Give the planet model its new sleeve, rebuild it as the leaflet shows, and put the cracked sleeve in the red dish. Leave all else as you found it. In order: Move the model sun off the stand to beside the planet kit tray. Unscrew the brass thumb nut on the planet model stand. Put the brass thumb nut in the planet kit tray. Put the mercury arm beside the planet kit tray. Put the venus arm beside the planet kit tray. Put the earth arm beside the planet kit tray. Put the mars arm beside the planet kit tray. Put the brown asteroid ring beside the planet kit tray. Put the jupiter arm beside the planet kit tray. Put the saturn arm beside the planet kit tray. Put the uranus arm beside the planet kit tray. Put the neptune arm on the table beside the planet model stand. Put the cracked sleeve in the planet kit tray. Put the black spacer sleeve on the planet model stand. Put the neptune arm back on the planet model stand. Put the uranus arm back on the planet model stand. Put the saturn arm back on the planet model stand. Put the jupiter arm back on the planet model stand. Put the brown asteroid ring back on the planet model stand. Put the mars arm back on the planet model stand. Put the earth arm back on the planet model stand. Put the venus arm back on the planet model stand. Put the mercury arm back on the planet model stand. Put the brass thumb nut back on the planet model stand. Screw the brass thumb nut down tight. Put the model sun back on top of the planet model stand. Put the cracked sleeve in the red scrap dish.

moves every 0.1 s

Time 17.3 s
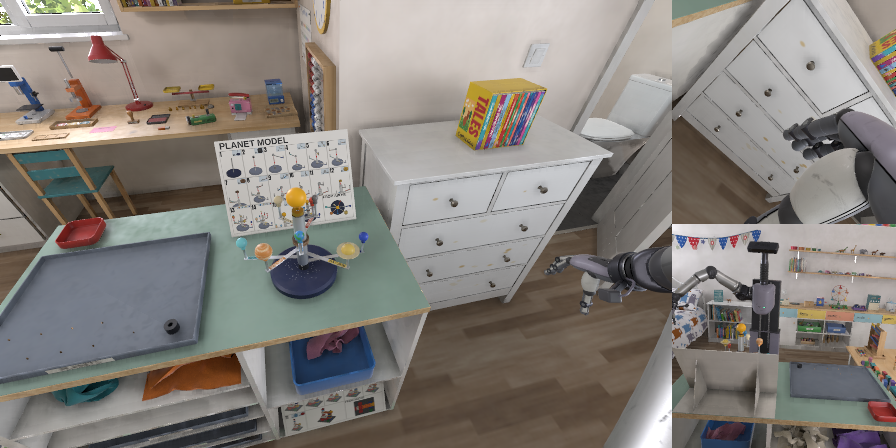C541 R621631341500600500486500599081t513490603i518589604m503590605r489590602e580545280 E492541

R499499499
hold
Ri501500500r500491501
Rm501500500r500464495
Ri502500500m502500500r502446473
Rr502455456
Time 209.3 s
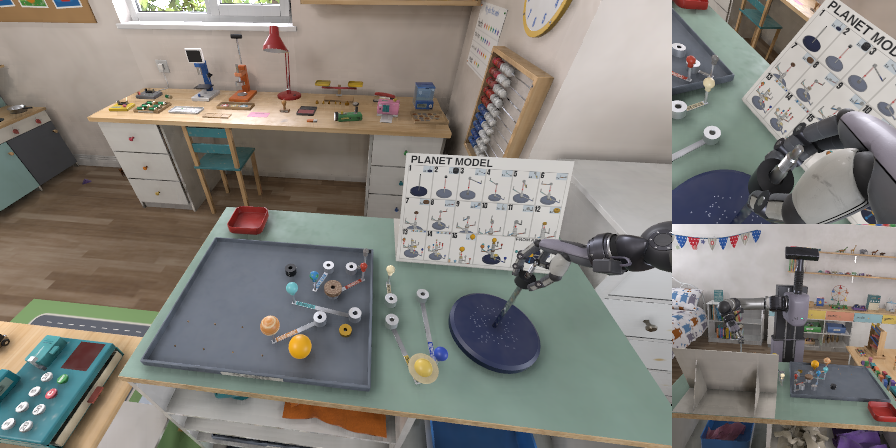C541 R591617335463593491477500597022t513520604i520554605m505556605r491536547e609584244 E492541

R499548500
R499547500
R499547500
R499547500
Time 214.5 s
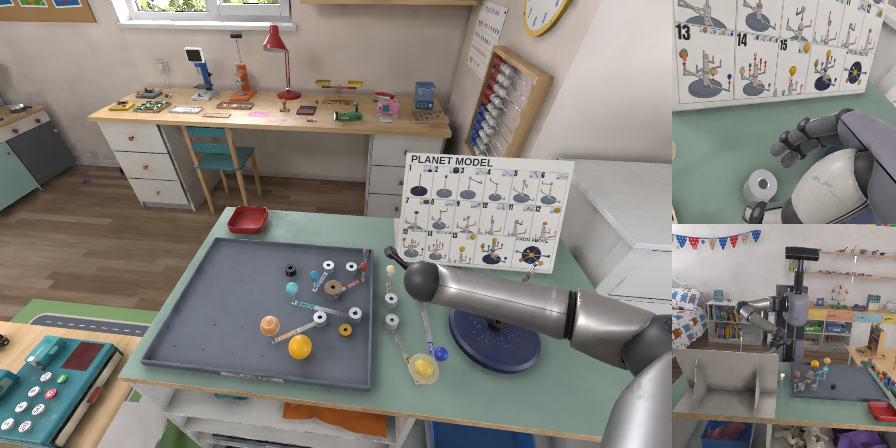C541 R551647355482593533588500548040t512513605i520565606m505566605r491534555e592582282 E492541

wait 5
R500498499
hold
hold
hold
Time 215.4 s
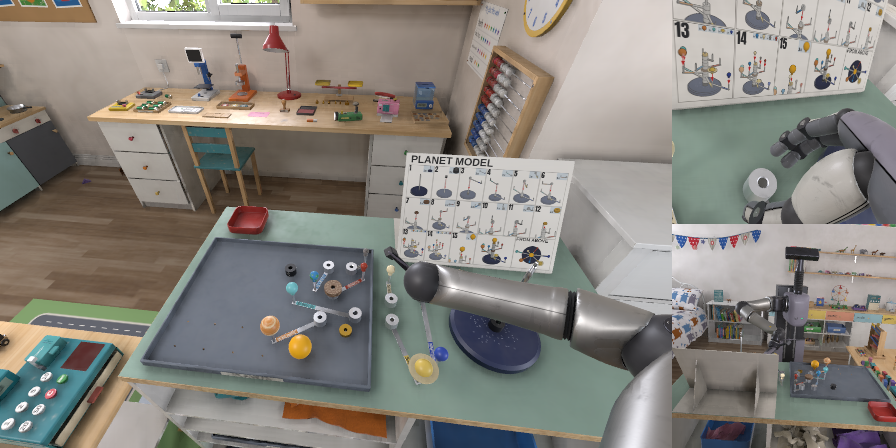C541 R551647355482593533588500548040t512513605i520565606m505566605r491534555e592582282 E492541

R505508502
R510517505
R512524506
R509524505
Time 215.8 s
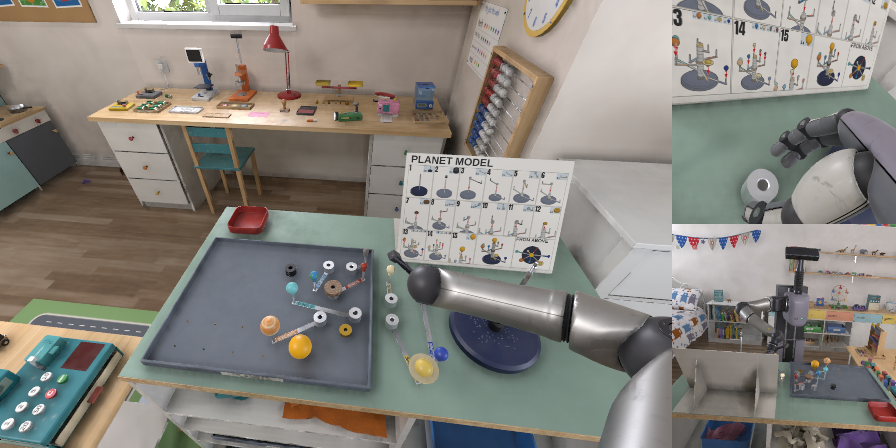C541 R554652356482593532588500548040t512513605i520565606m505566605r491534555e592584282 E492541

R505522502
R501518501
R500512500
hold
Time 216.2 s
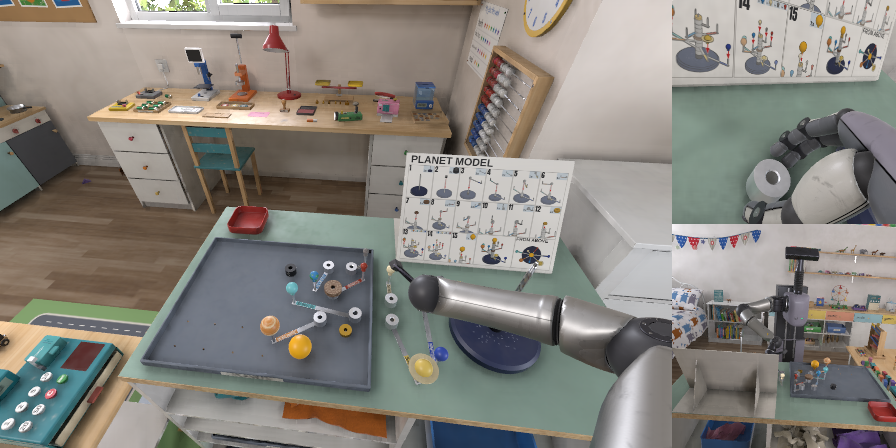C541 R556659357482593532588500548040t512513605i520565606m505566605r491534555e591586283 E492541

hold
hold
R499499499t500504500i500495500m500496500
Rt500505500m500495500
Ri500495500m500495500
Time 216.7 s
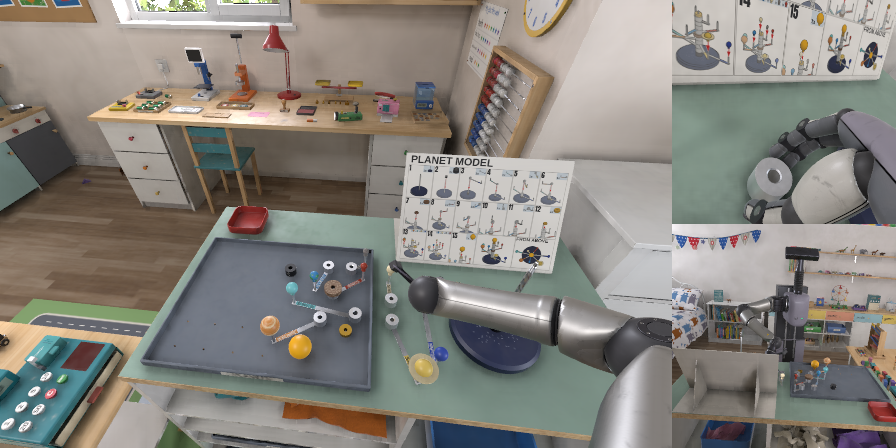C541 R556659357482593533588500548035t512515605i520562606m505563605r491534555e591586283 E492541

Rt500505500i500494500m500495500
Rt500504500i500494500m500495500
Rt500504500i500494500m500495500
Rt501500500i500499500m500495500
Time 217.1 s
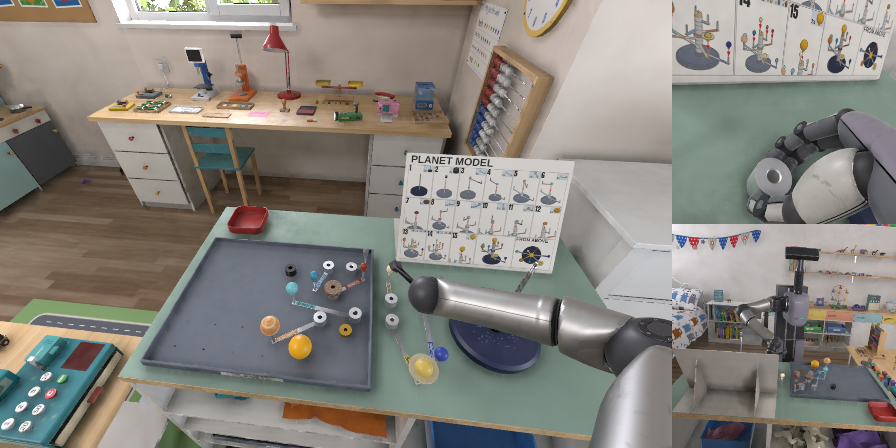C541 R556659357482593533588500548026t512518605i520557606m505558606r491534555e591586283 E492541

Rt500502499i500498499m500499499
Rt501511497i499494498m500496498r500500499
Rt502520495i499490497m500493497r500500497
R499497499t502524493i498488497m500490496
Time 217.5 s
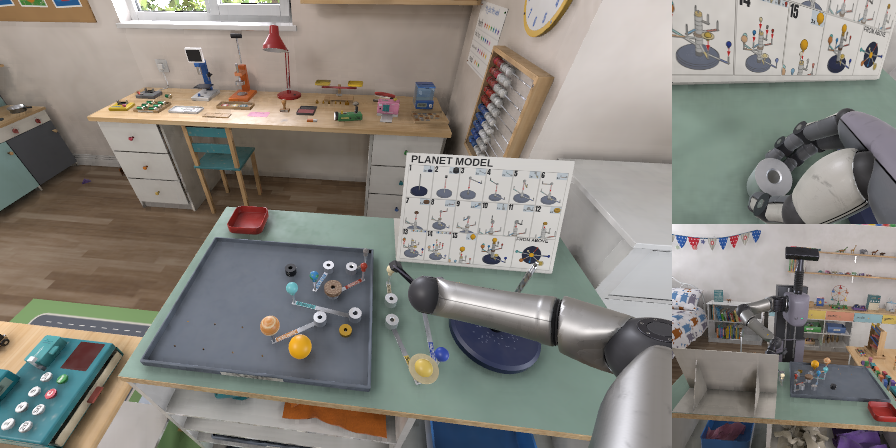C541 R556659357482593532588500548023t513520604i520556605m505556605r491534554e591586283 E492541

R499484499
R500468500i498487496m500489496r500500498e508491492
R500452500r500500498e510487490
R499444499t503522493r500500498e510485489
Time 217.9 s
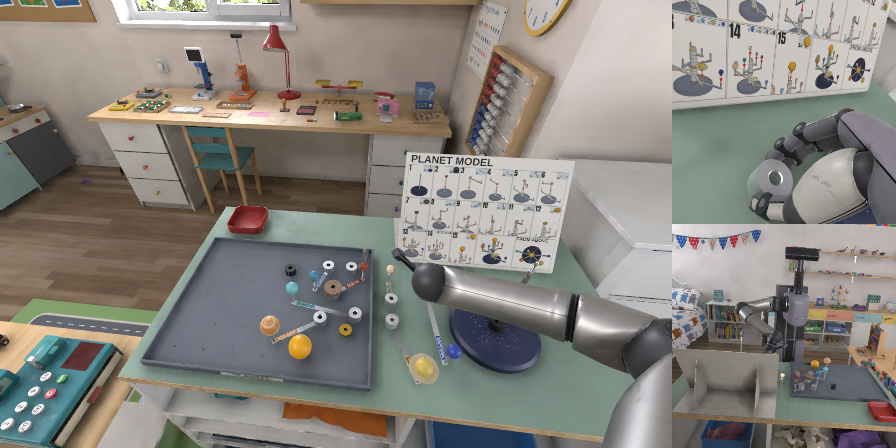C541 R556647357482593533588500548022t511520604i520554605m506556605r491534551e593583281 E492541

R499439499e509484489
R499437499t504523493i498489497r500501498
R501437498500497500500
R504436496500494500500
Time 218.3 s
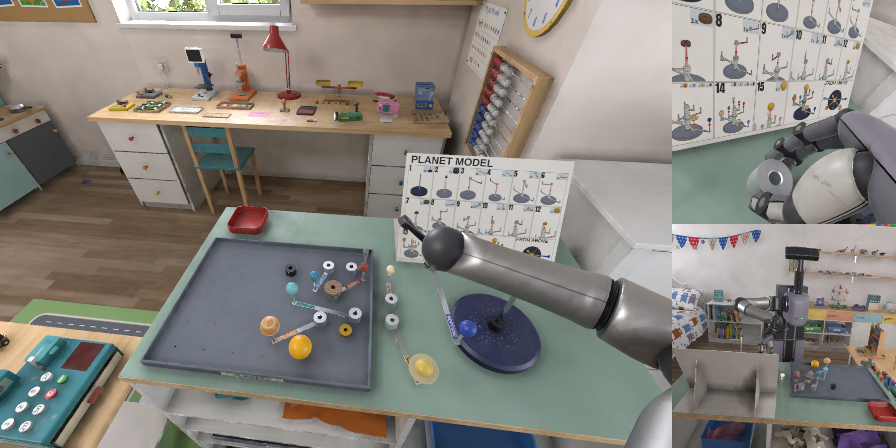C541 R556625357481593532587500549022t512520604i520555605m506556605r491535549e596578277 E492541

R510435493500487500500r500501498
R516436490500480500500
R524444486500471500500
R529454482500464500500
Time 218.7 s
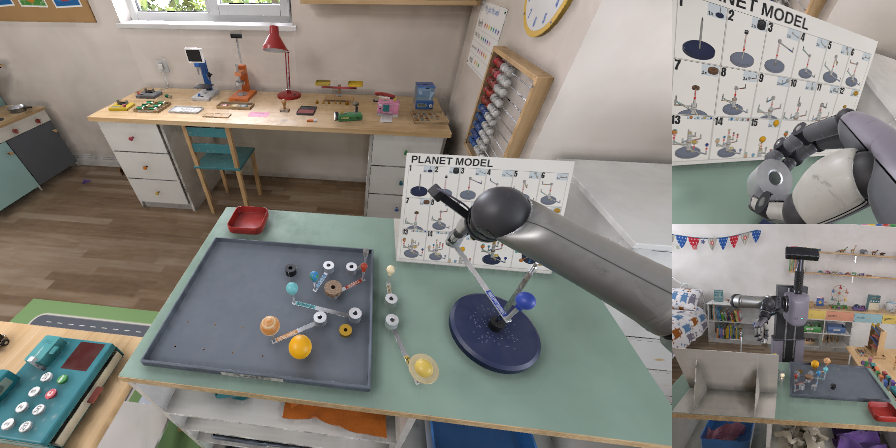C541 R563604353473593526570501571022t512520604i520555606m506556605r491536548e602574267 E492541

R532463481500460500500
R533469480500459500500
R533471481500458500500
R533474481500458499500
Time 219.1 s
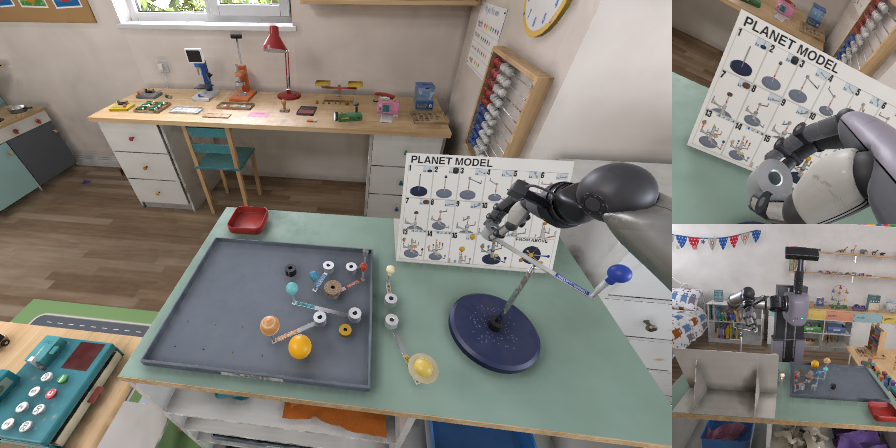C541 R574593346463593509527501596022t512520604i520555606m506556605r491536548e607578253 E492541

R532478481501457500500
R531484481501457500500
R530490481501458500500
R528497482501460500500
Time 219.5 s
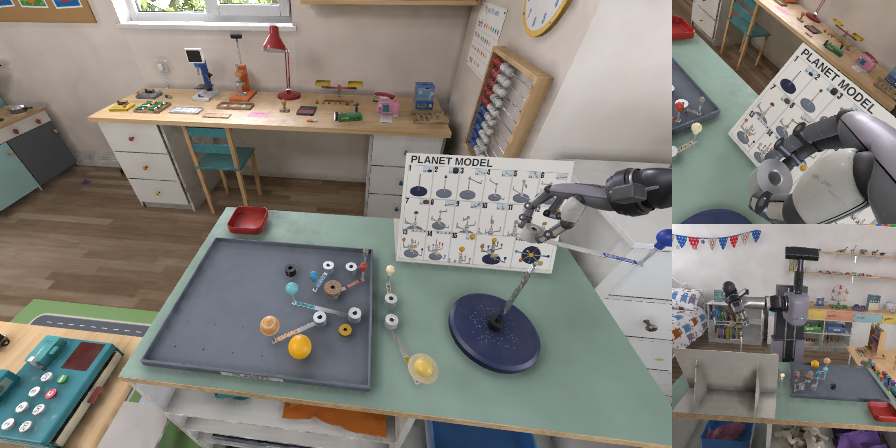C541 R586588338463593490475500597022t512520604i520555606m506556605r491536547e608578252 E492541

R520510486500470500500
R512520491500481499500
R505519496500491499500
hold
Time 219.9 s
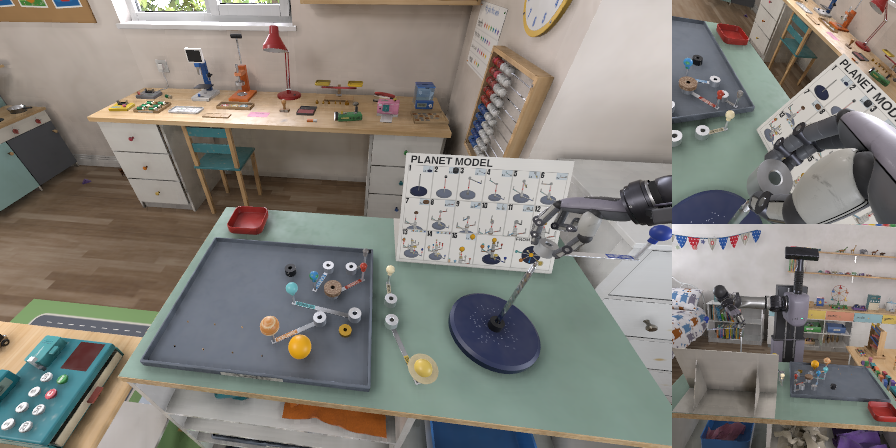C541 R591593335466593483454500589022t512520604i520555606m506556605r491536548e607577254 E492541

R500502499
hold
hold
R499507500
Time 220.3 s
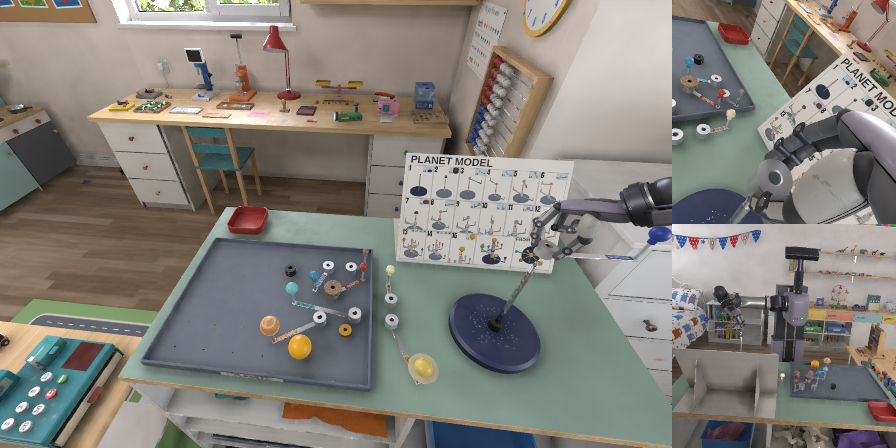C541 R591594335467593483454500589022t512520604i520555606m506556605r491536547e607577254 E492541

R499516500t505523492r500500499
R499523500
R499524500
R498525499
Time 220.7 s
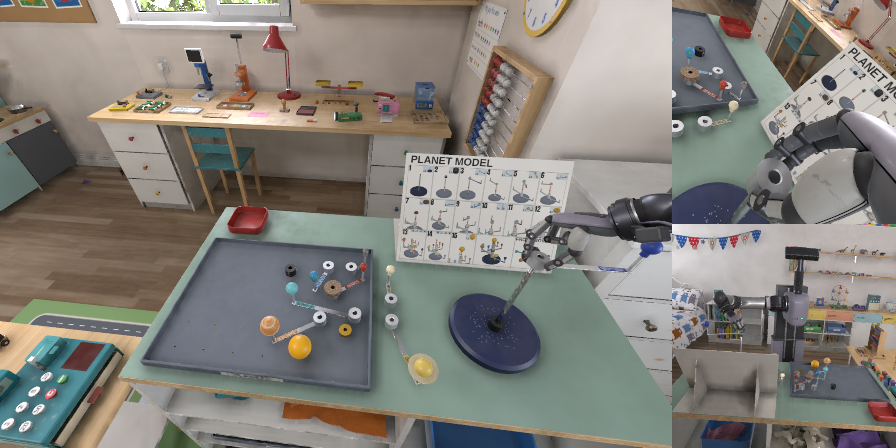C541 R591602335467593482454500589022t514521604i520555606m506556605r491536547e608579252 E492541

R498526499t502522493i498488496
R499531500
R499537500
R500542500
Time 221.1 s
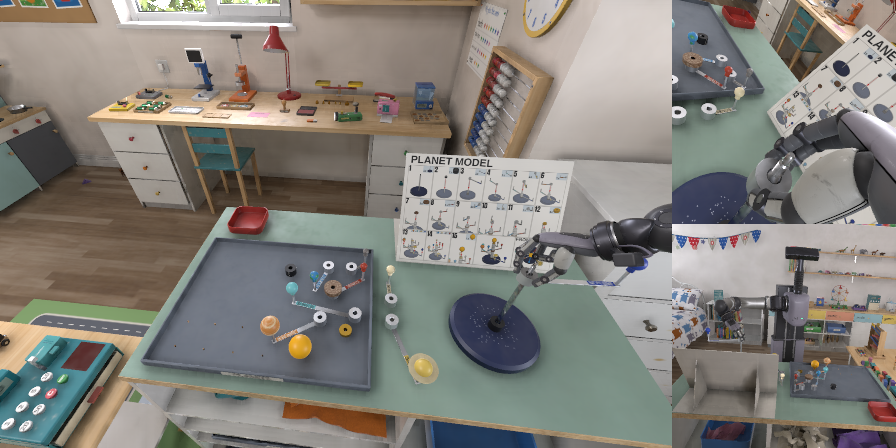C541 R591614335467593483454500589022t515521604i520555606m506556605r491536547e608581251 E492541

R500545500
R500545500
R500544500
R500544500t500522493
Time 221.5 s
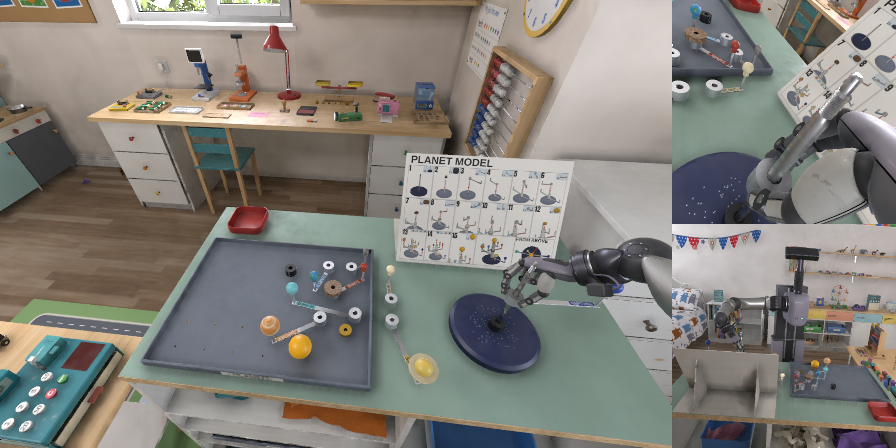C541 R591631335467593482454500589022t515521604i520555606m506556605r491536547e608582250 E492541

R500543500
R500540499
R500535500
R500526500
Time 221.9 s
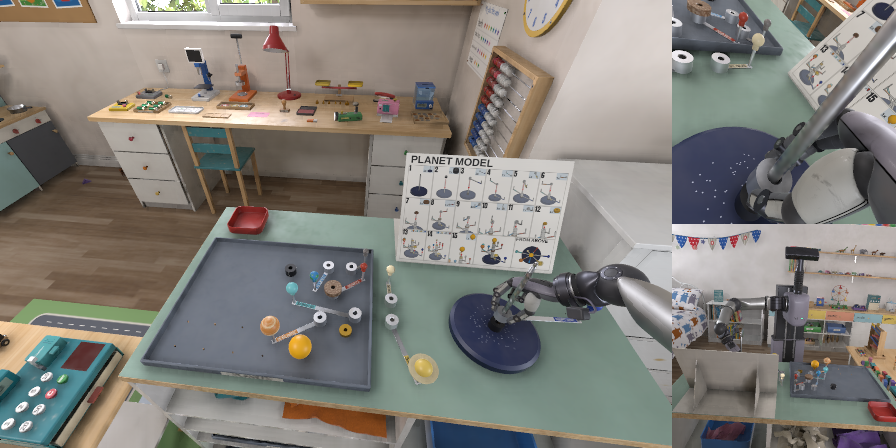C541 R591645335466593482454500589022t514521604i520555606m506556605r491536547e608583253 E492541

R500518500
R500509500
hold
hold
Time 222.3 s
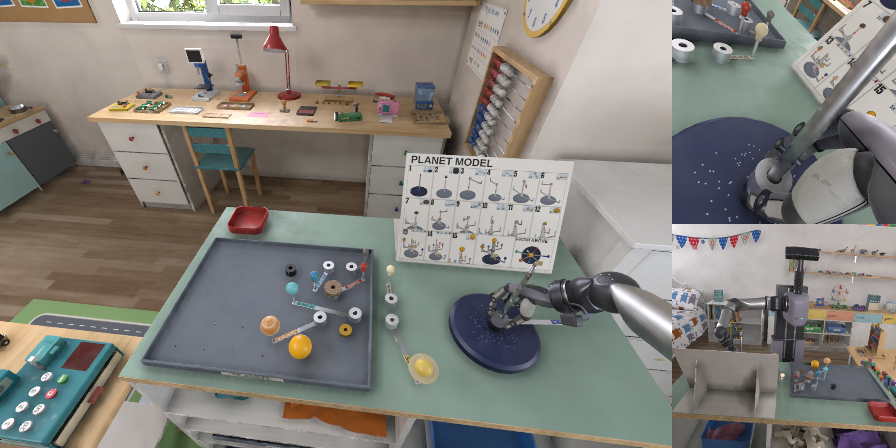C541 R591648335467593483454500589022t514521604i520555606m506556605r491536547e607583255 E492541

Rt499522493
hold
Rt499517495i499491497m499492497
Rt500506499i500497499m500497499
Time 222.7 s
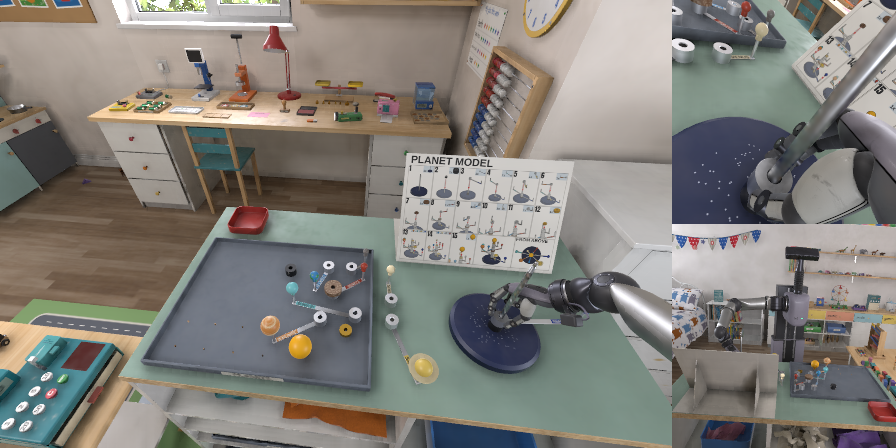C541 R591648335467593483454500589022t513521604i521555606m505556605r491536547e607583255 E492541

R500499500t500499500i500501500m500501500
Rt500498500i499502500m500502500
Rt500497500i499503500m500503500
Rt500496500i500504500m500504500
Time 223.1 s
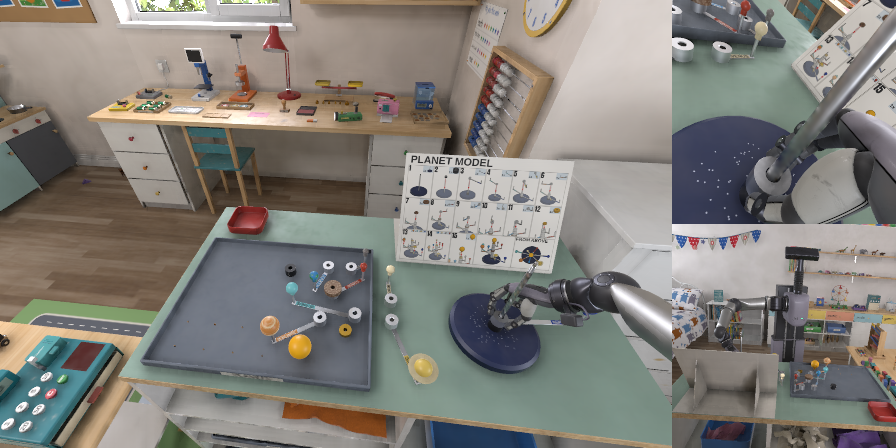C541 R591648335467593483454500589028t514518605i520558606m506559605r491536547e607583255 E492541

Rt499493500i500510500m500508500r500499504
Rt499495500i500507500m500506500r500498505
Rt499497500r500498506
Rt499500500r500499505
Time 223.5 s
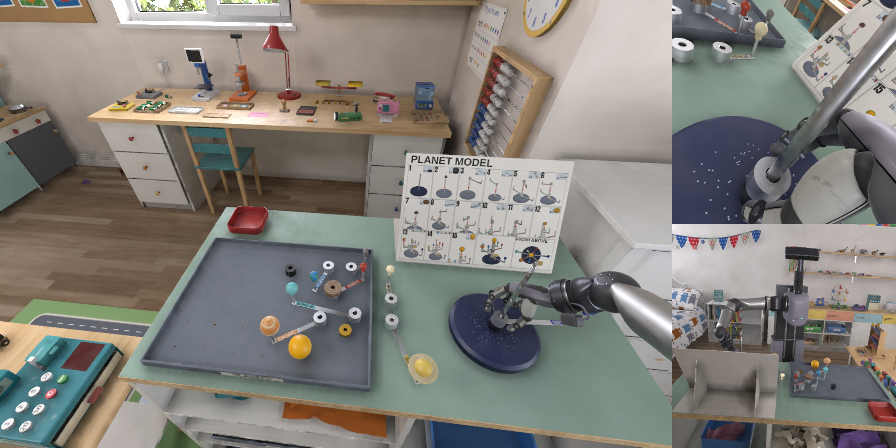C541 R591648335467593483454500589040t513512605i520566606m506565605r491534552e607583255 E492541

R499497499r500500504
R499484499
R499469500
R499454500
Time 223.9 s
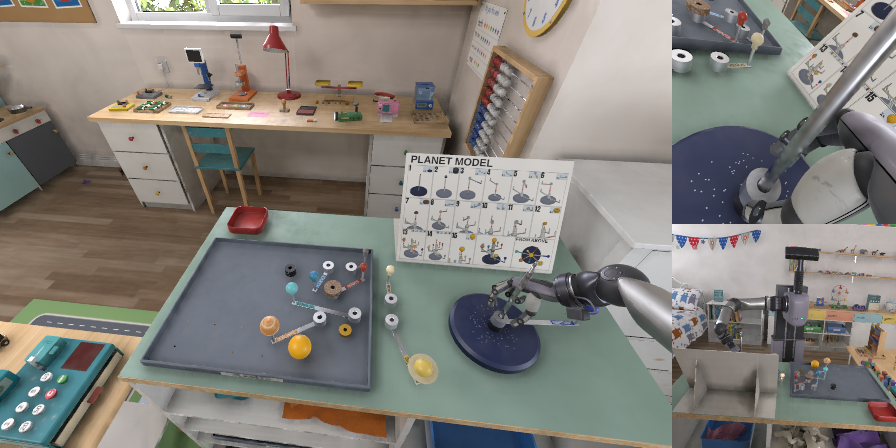C541 R591642335467593483454500589040t513513605i520566606m506565605r491534555e607583253 E492541

R499446500
R499442500
R499441500
R499441500
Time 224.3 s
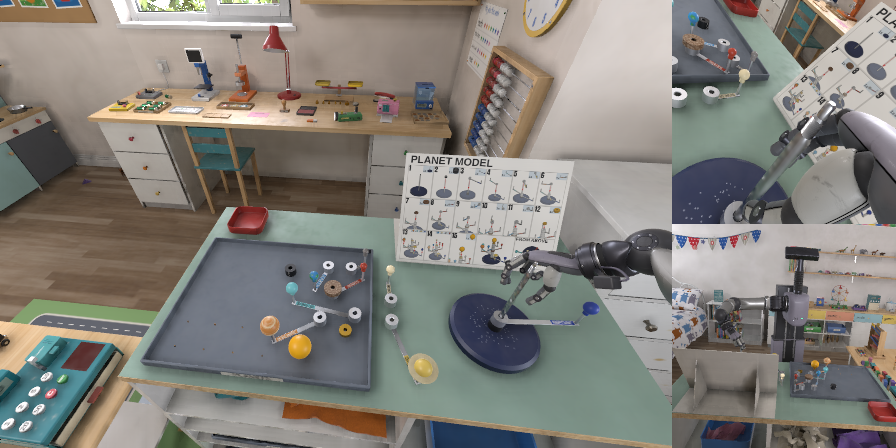C541 R591621335467593483454500589040t513513605i520566606m506566605r491534555e608582250 E492541

R499440499
R499440499
R496443500
R483457501500502500500
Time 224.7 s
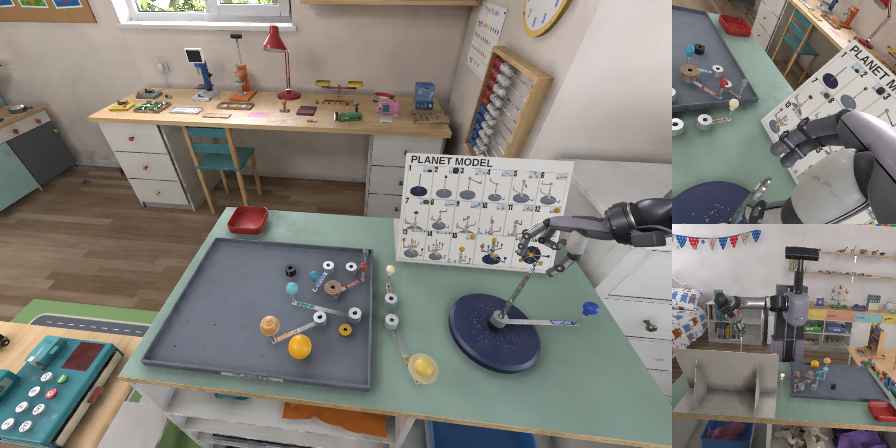C541 R591600335467593483454500589040t513513605i520566606m506566605r491534555e608579252 E492541

R467475501500504500500
R451501501500506500500
R441521501500508500500
R436534502500509500500
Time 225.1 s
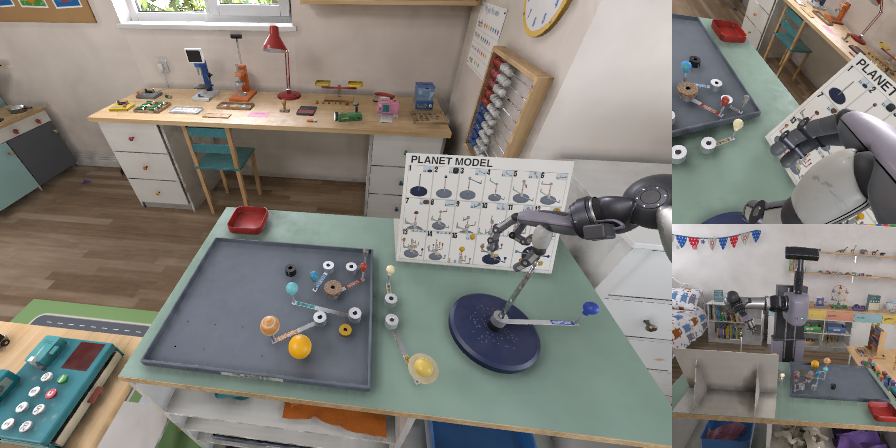C541 R573601336466593485461500592040t513513605i520566606m506566605r491534555e608580251 E492541

R434537502500509501500
R434539502500509501500
R434539501500509501500
R434539501500509500500
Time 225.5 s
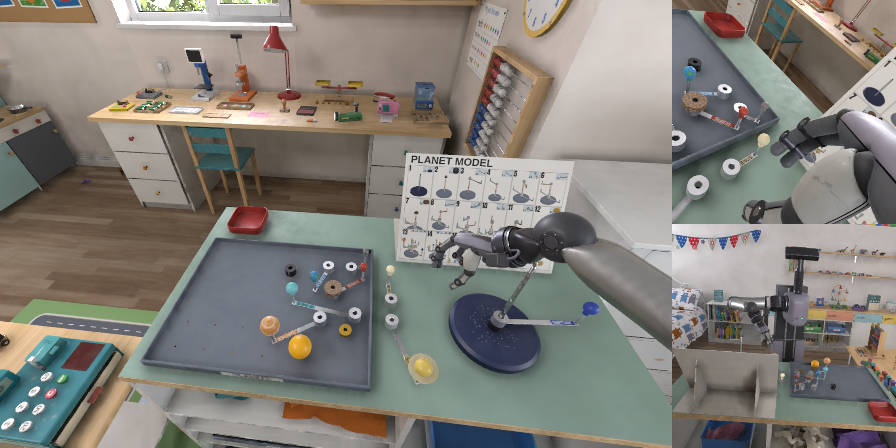C541 R550615337464593489472501596040t513513605i520566606m506566605r491534555e608580252 E492541

R434539501500509500500
R434539502501509500500
R434539502501509501500e483503543
R437540501501508501500
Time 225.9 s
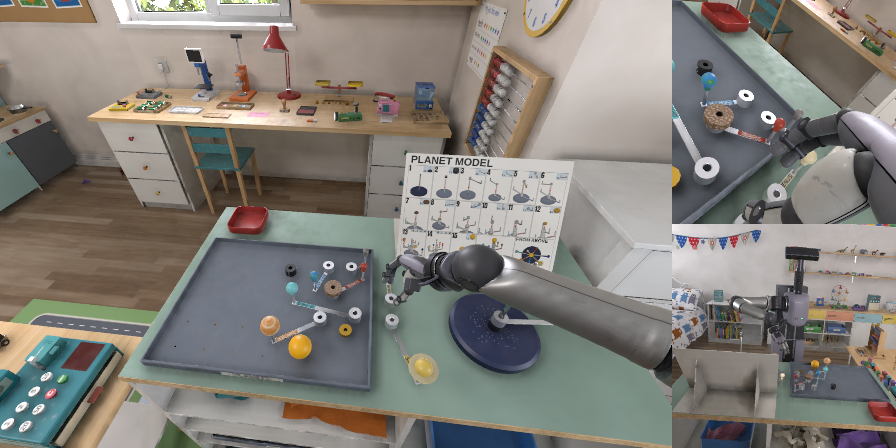C541 R527629338464593493483501599040t513513605i520566606m506566605r491534555e603577265 E492541

R442542501500508501500
R458541501
R475537500500503500500
R490525499
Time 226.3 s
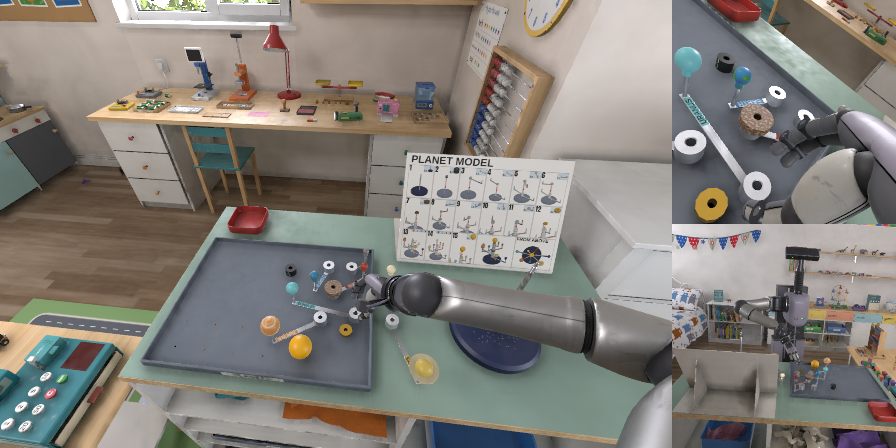C541 R514643338463593495489501599040t513513605i520566606m506566605r491534555e595581278 E492541

R497511499501501500500
hold
hold
hold
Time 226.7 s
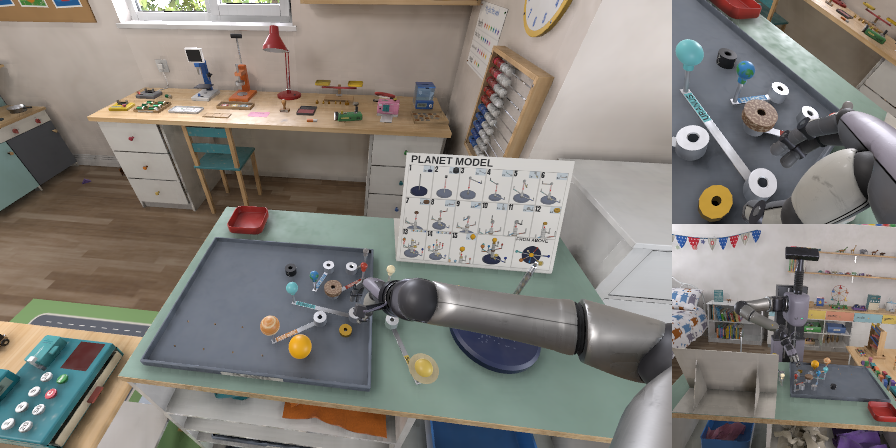C541 R513645338463593496489500599040t513513605i520566606m506566605r491534555e594582279 E492541

R499509506
R498518511
R497524513
R498524511
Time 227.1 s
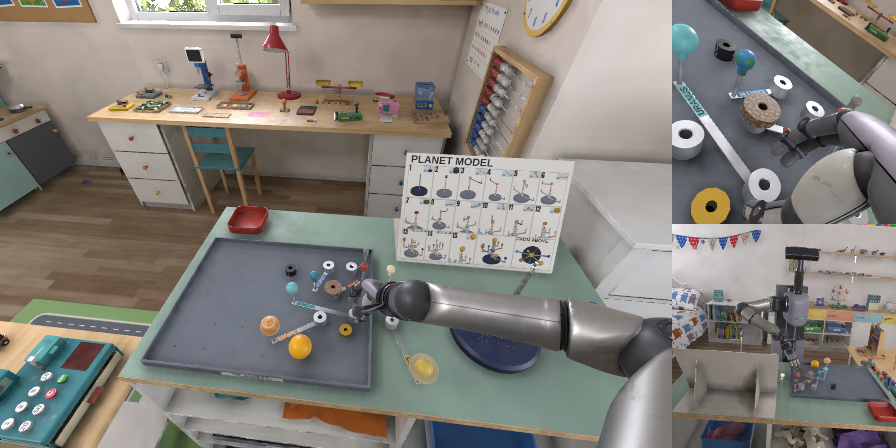C541 R513651341463593496489500599040t513513605i520566606m506566605r491534555e592584282 E492541

R499522506
R499519502
R499512500
hold
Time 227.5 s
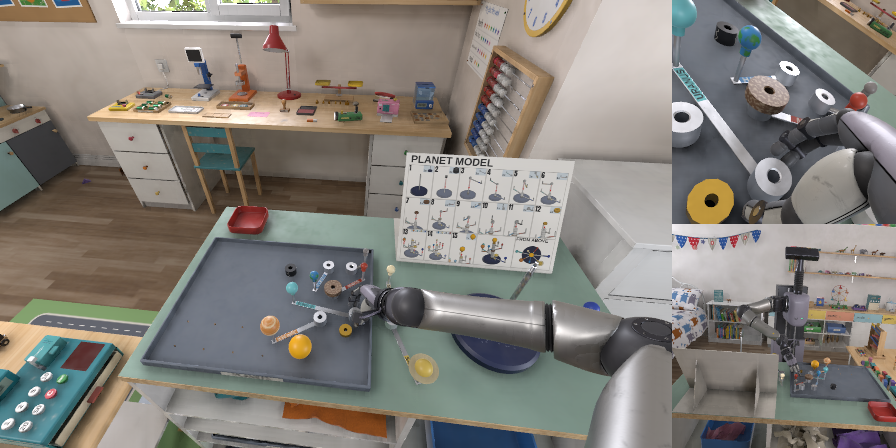C541 R513657343463593496489500599040t513513605i520566606m506566605r491534555e590587284 E492541

hold
hold
Rt500505500i500495500m500495500
Ri500494500
Rt500505500i500494500m500495500
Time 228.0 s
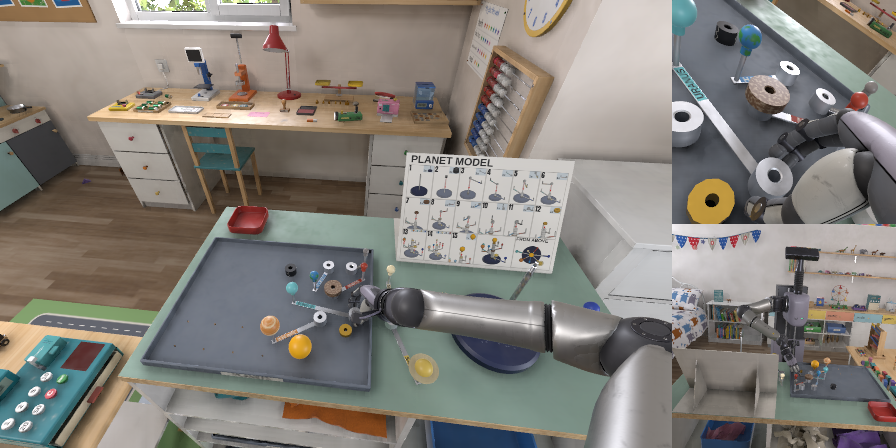C541 R513658343463593496489500599032t513517605i520561606m506561605r491534555e590587284 E492541

Rt500505500i500494500m500495500
Rt500504500i500494500m500495500
Rt500505500i500494500m500495500
Rt500500499m500499500
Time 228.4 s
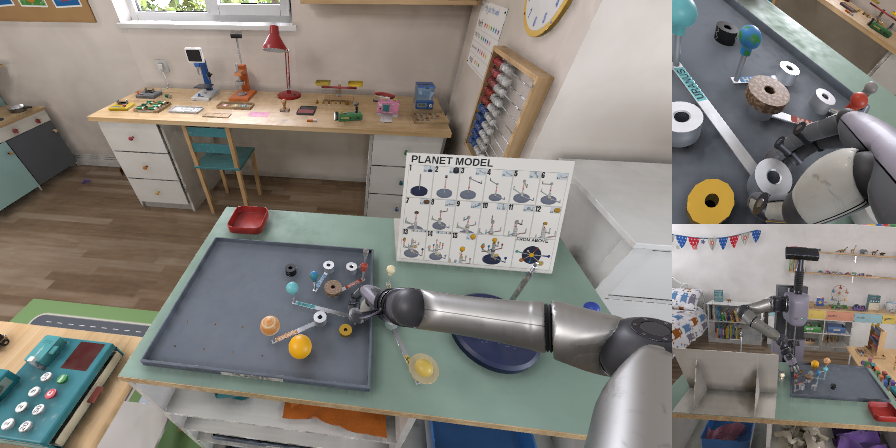C541 R513657343463593496489500599025t513519605i520556606m506558606r491534555e590587284 E492541

Rt501509498i499495498m500496498
Rt501518495i499492497m499492497r500500498
Rt502525492i498490496m499489495
R499497500m499490496r500500498
R499484500i498489497m500489496r500500498
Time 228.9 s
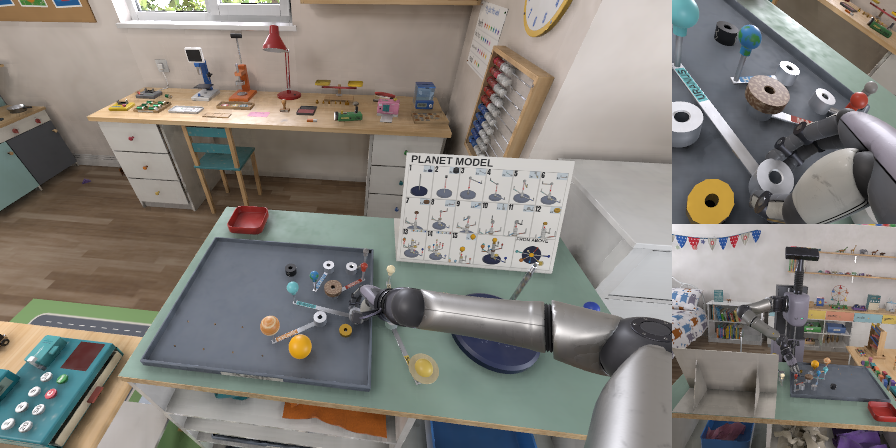C541 R513657343463593496489500599022t513521604i520555605m505557605r491534553e590587284 E492541

R500469499r500500498
R505453499t502522493r500500498
R512444498e515480482
R527443496r500500498e522482471
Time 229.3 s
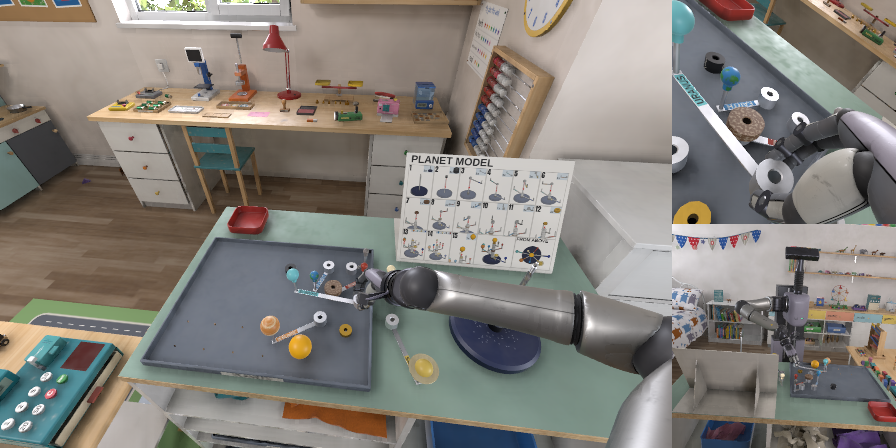C541 R516641343463593496490500599022t513521604i520555606m505557605r491534551e593581280 E492541

R542447494e528489460
R555453493
R562457493r500501498
R564460493
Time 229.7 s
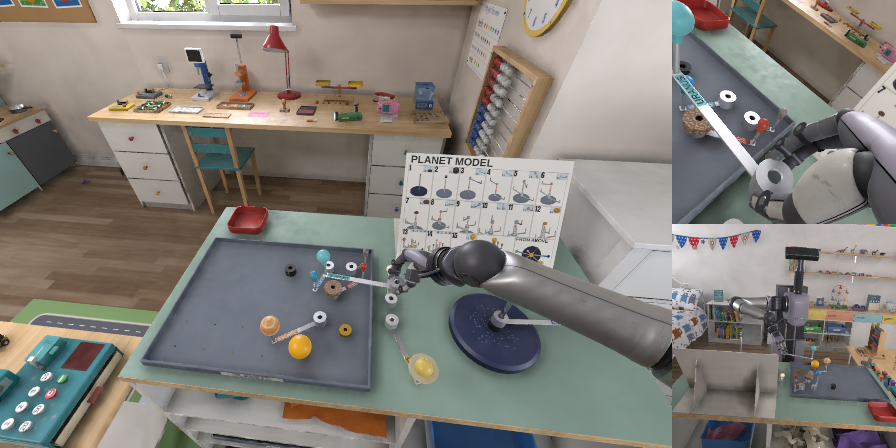C541 R535624341463593496490500599022t513521604i520555606m505557605r491535549e603578265 E492541

R565461493
R565461492
R566461492r500501499
R566461493
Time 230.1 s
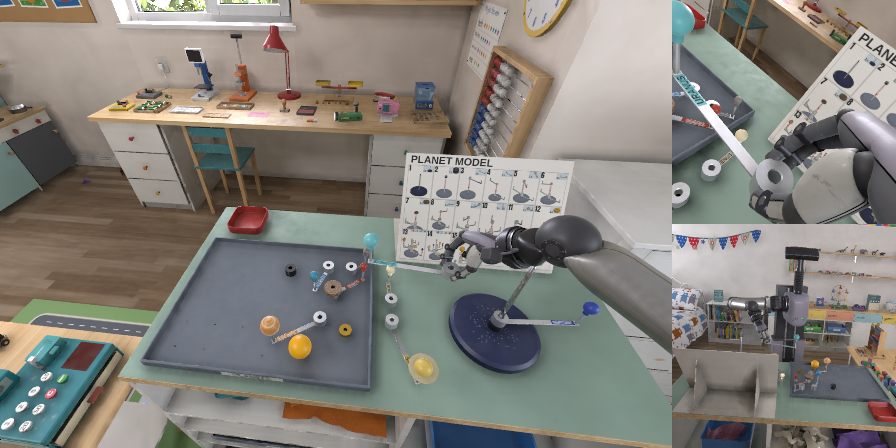C541 R559610338463593496490500599022t513521604i520555606m505557605r491536548e608581250 E492541

R566461493499499500500
R566461493
R564463493
R555471494
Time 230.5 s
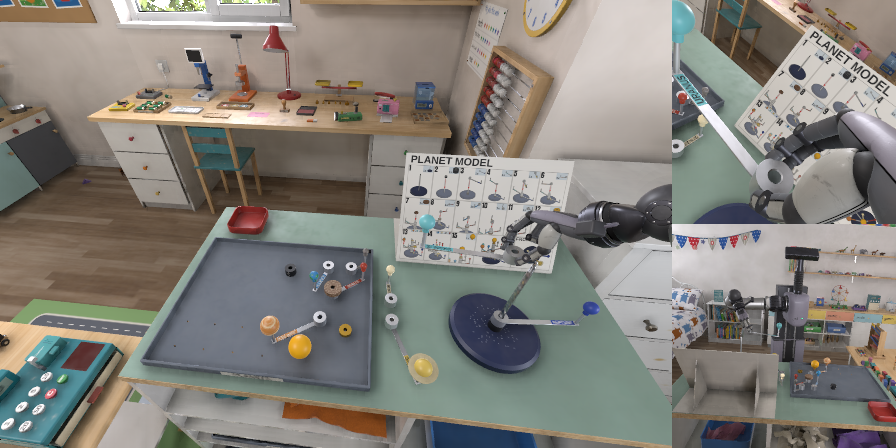C541 R582597336462592495488500599022t513521604i520555606m505557605r491536547e609582245 E492541

R543481495
R525491497
R511496499
hold
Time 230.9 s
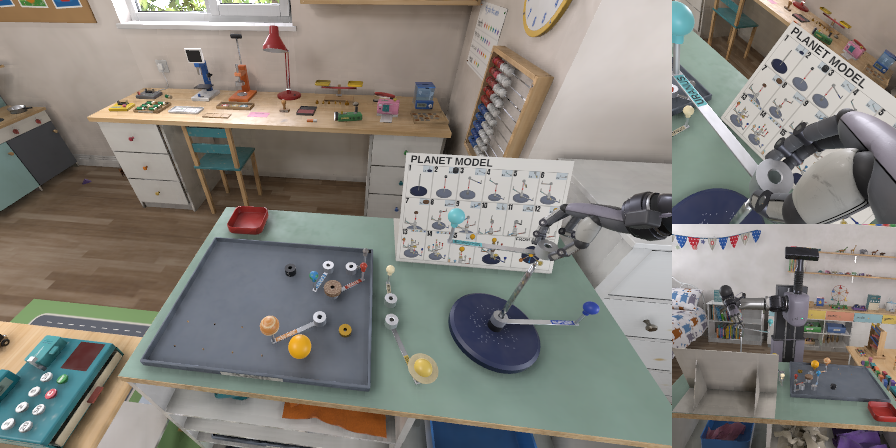C541 R591594335462593495488500599022t513521604i520555606m505557605r491536547e609582245 E492541

hold
hold
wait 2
R499500501
hold
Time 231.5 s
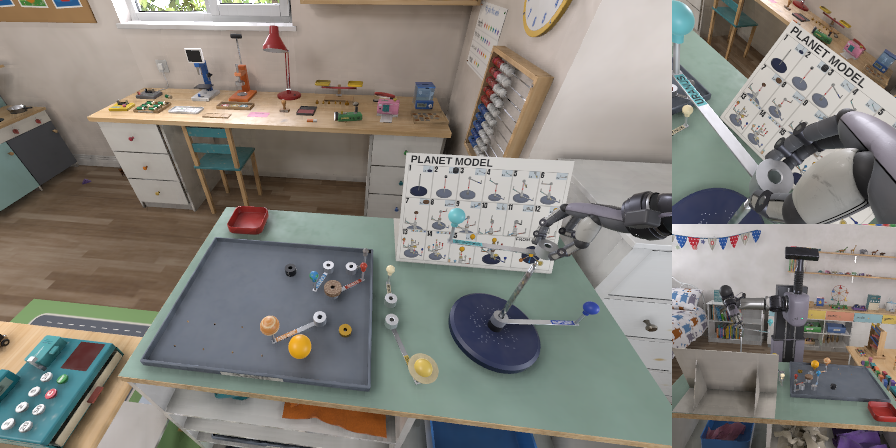C541 R591594335463593495489501599022t513521604i520555606m505557605r491536547e609582245 E492541

hold
hold
R498508499
R497517499
R498524499
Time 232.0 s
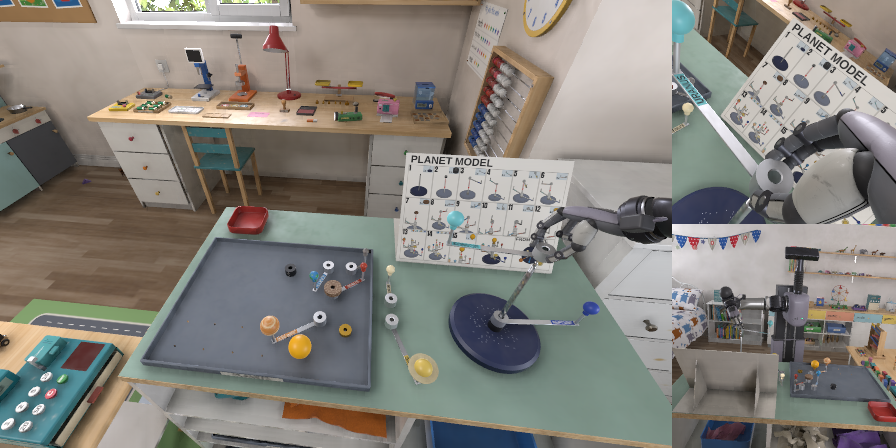C541 R591597335463593495489501599022t513521604i520555606m505557605r491536547e609583245 E492541

R498525499501500500500
R499526499
R499528499
R499534500
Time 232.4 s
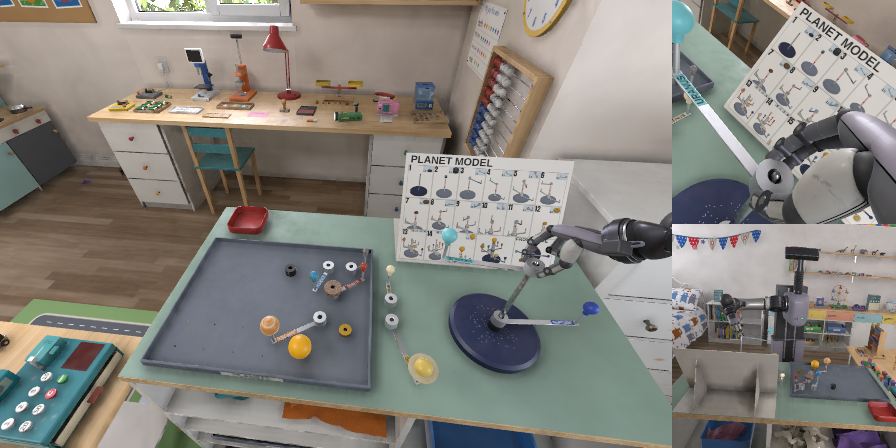C541 R591606335463593496489500599022t513521604i520555606m505557605r491536547e609585242 E492541

R499541500
R499545500
R499546500
R499547499
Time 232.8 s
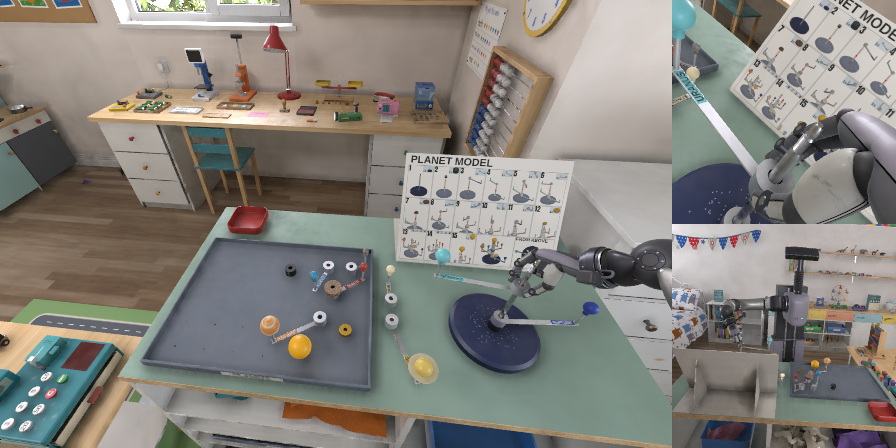C541 R590622335463593496489500599022t512521604i520555606m506557605r491536547e610586240 E492541

R499546499
R499543500
R500537500
R500528500
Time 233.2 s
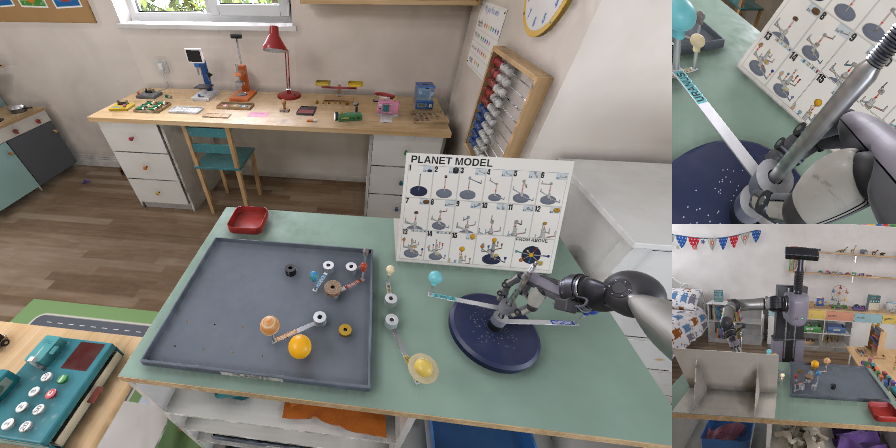C541 R590638335462593496488500599022t513521604i520555606m506557605r491536547e609587241 E492541

R499519499
R499511499
hold
hold
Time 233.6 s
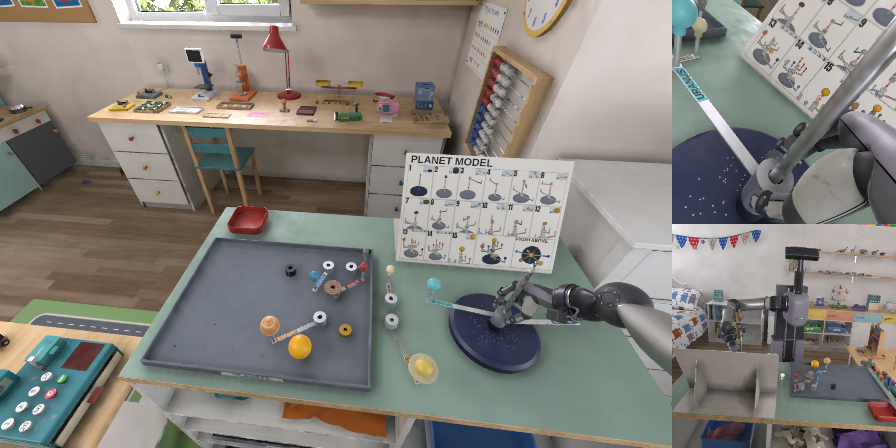C541 R591643335463593496489500599022t513521604i520555606m506557605r491536547e609587241 E492541

hold
Rt501517495i499491497m499492497
R499500500t500506499i500497499m500497499
Rt500499500i500501500m500501500
Rt500498500i500502500m500502500
Rt500497500i499503500m500503500
R499499500t500496500i500504500m500504500
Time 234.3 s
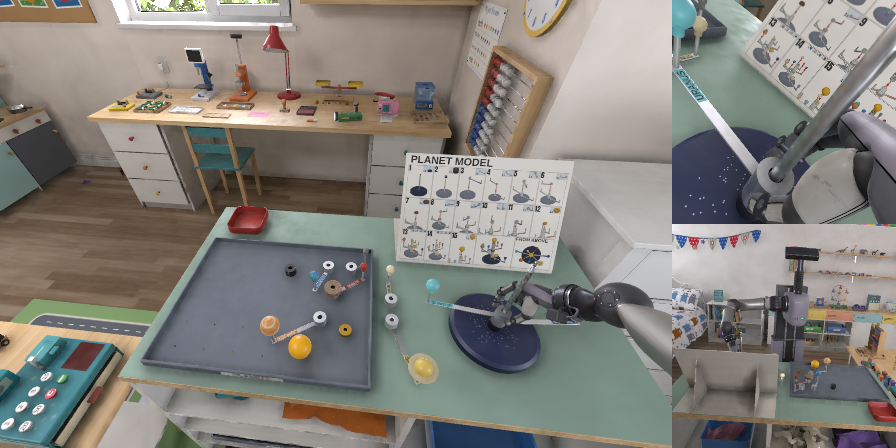C541 R591644335463593496489500599028t512518604i520558605m505560605r491536547e609587241 E492541

Rt500493500i500509500m500507500r500499504
Rt500495500i500507500m500505500
Rr500499504
Rr500499504
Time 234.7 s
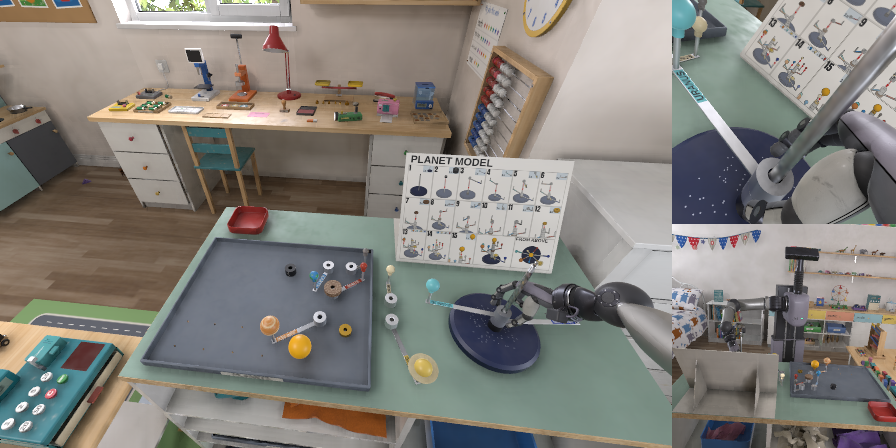C541 R591643335463593496489500599039t512513604i520565606m505565605r491535551e609586241 E492541

R499497500r500499504
R499485500
R499470500
R499454500
